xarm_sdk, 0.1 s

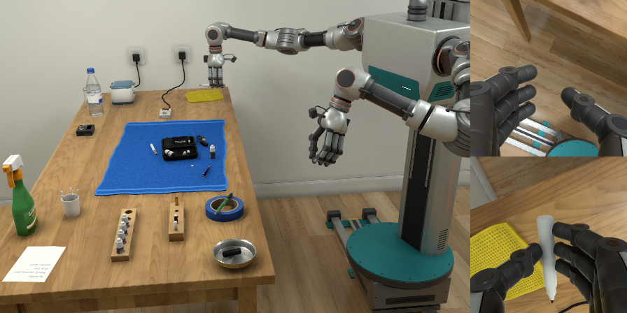R 480 -759 103, -3 0 -100, 59 81 -2, 9, tips 0 -15 145, 23 12 146, 0 12 146, -23 12 147. L 598 240 153, 42 0 -91, 0 -100 0, 26, tips 0 22 144, 23 -21 147, 0 -21 147, -23 -21 147. Base. Camera 1377 1367 769, -38 -83 -41, -90 43 -3
right.set_servo_cartesian([479.5, -759.1, 103.3, -179.0, -1.0, 144.1])
right.set_gripper_position(63)
right.move_thumb(0.0, -14.9, 144.8)
right.move_index(23.0, 12.3, 146.3)
right.move_middle(0.0, 12.2, 146.2)
right.move_ring(-23.0, 12.0, 147.2)
left.set_servo_cartesian([598.2, 239.7, 153.4, 180.0, -25.0, 0.2])
left.set_gripper_position(174)
left.move_thumb(0.0, 22.5, 144.4)
left.move_index(23.0, -20.7, 146.9)
left.move_middle(0.0, -21.0, 146.9)
left.move_ring(-23.0, -20.9, 146.6)
base.move(0.0, 0.0, 0.0)

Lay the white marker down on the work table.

right.set_servo_cartesian([479.4, -758.4, 104.0, -179.0, -0.9, 144.1])
right.set_gripper_position(0)
right.move_thumb(0.0, 8.3, 133.6)
right.move_index(23.0, -1.4, 140.5)
right.move_middle(0.0, -0.5, 140.5)
right.move_ring(-23.0, -1.9, 141.9)
left.set_servo_cartesian([598.1, 240.5, 153.2, 180.0, -25.0, 0.2])
left.set_gripper_position(176)
left.move_thumb(0.0, 23.1, 144.4)
left.move_index(23.0, -21.2, 146.9)
left.move_middle(0.0, -21.1, 146.8)
left.move_ring(-23.0, -21.0, 146.5)
base.move(-17.0, -43.3, 6.1)
